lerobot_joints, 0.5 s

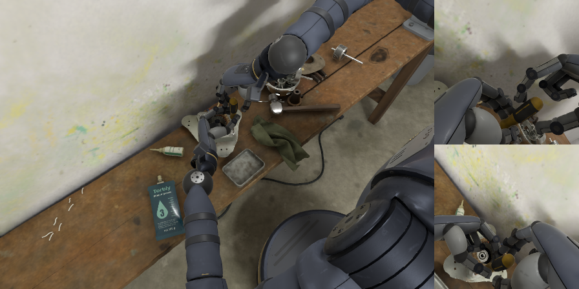R joints 93 15 -100 109 53 -74 85, 487 61 192, 0 0 -100, 96 30 0, 34, tips 15 22 124, 24 71 125, 7 71 126, -10 40 66, -21 39 59. L joints 11 41 -35 103 126 -20 0, 493 68 149, -3 -100 -8, -100 3 0, 14, tips 15 -30 124, 24 -59 125, 6 -60 126, -10 -43 56, -22 -42 51. Torso joints 626. Base. Camera 137 405 783, 41 -33 -85, -66 -75 -3
{"right_j1.pos": 93.5, "right_j2.pos": 14.6, "right_j3.pos": -100.5, "right_j4.pos": 109.0, "right_j5.pos": 52.7, "right_j6.pos": -74.2, "right_j7.pos": 85.5, "right_grip.pos": 35, "right_thumb_x.pos": 14.8, "right_thumb_y.pos": 22.2, "right_thumb_z.pos": 124.4, "right_index_x.pos": 24.1, "right_index_y.pos": 70.5, "right_index_z.pos": 125.3, "right_middle_x.pos": 6.8, "right_middle_y.pos": 71.4, "right_middle_z.pos": 125.8, "right_ring_x.pos": -9.7, "right_ring_y.pos": 40.5, "right_ring_z.pos": 66.4, "right_little_x.pos": -21.3, "right_little_y.pos": 39.1, "right_little_z.pos": 59.3, "left_j1.pos": 10.8, "left_j2.pos": 41.1, "left_j3.pos": -35.1, "left_j4.pos": 103.4, "left_j5.pos": 125.8, "left_j6.pos": -19.6, "left_j7.pos": 0.1, "left_grip.pos": 15, "left_thumb_x.pos": 15.3, "left_thumb_y.pos": -30.3, "left_thumb_z.pos": 124.2, "left_index_x.pos": 23.7, "left_index_y.pos": -59.3, "left_index_z.pos": 125.2, "left_middle_x.pos": 5.8, "left_middle_y.pos": -59.6, "left_middle_z.pos": 125.6, "left_ring_x.pos": -9.9, "left_ring_y.pos": -42.9, "left_ring_z.pos": 55.9, "left_little_x.pos": -21.7, "left_little_y.pos": -41.6, "left_little_z.pos": 51.1, "t1.pos": 625.7, "forward.pos": 0.0, "left.pos": 0.0, "turn_left.pos": 0.0}

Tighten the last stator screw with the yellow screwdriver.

{"right_j1.pos": 94.4, "right_j2.pos": 23.4, "right_j3.pos": -101.9, "right_j4.pos": 102.4, "right_j5.pos": 80.9, "right_j6.pos": -43.4, "right_j7.pos": 17.5, "right_grip.pos": 35, "right_thumb_x.pos": 14.9, "right_thumb_y.pos": 21.4, "right_thumb_z.pos": 124.4, "right_index_x.pos": 24.1, "right_index_y.pos": 70.6, "right_index_z.pos": 125.2, "right_middle_x.pos": 6.8, "right_middle_y.pos": 71.8, "right_middle_z.pos": 125.7, "right_ring_x.pos": -9.8, "right_ring_y.pos": 40.6, "right_ring_z.pos": 66.2, "right_little_x.pos": -21.3, "right_little_y.pos": 38.6, "right_little_z.pos": 59.7, "left_j1.pos": 10.9, "left_j2.pos": 41.2, "left_j3.pos": -35.2, "left_j4.pos": 103.4, "left_j5.pos": 125.8, "left_j6.pos": -19.5, "left_j7.pos": 0.2, "left_grip.pos": 1, "left_thumb_x.pos": 16.3, "left_thumb_y.pos": -42.5, "left_thumb_z.pos": 120.8, "left_index_x.pos": 22.8, "left_index_y.pos": -54.0, "left_index_z.pos": 123.5, "left_middle_x.pos": 5.8, "left_middle_y.pos": -53.2, "left_middle_z.pos": 122.9, "left_ring_x.pos": -10.0, "left_ring_y.pos": -43.2, "left_ring_z.pos": 55.7, "left_little_x.pos": -21.0, "left_little_y.pos": -40.8, "left_little_z.pos": 51.8, "t1.pos": 625.2, "forward.pos": 0.0, "left.pos": 0.1, "turn_left.pos": 0.0}
